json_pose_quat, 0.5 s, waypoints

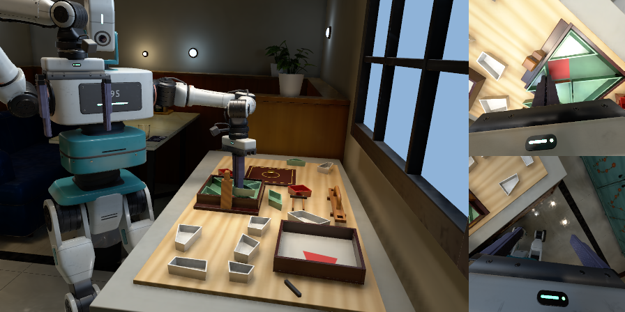R 401 -183 323, 0 0 -100, 0 -100 0, 128. L 442 300 82, 7 -1 -100, -100 6 -7, 2. Base. Camera 1326 -443 519, -75 61 -27, 62 78 4
{"right": {"position": [0.401, -0.183, 0.323], "rotation": [0.000, 1.000, 0.000, 0.000], "gripper": 0.128}, "left": {"position": [0.442, 0.300, 0.082], "rotation": [0.024, -0.685, 0.728, -0.027], "gripper": 0.002}, "base": [0.000, 0.000, 0.000]}

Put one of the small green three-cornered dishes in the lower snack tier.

{"left": {"position": [0.443, 0.301, 0.079], "rotation": [0.029, -0.684, 0.728, -0.029], "gripper": 0.000}}
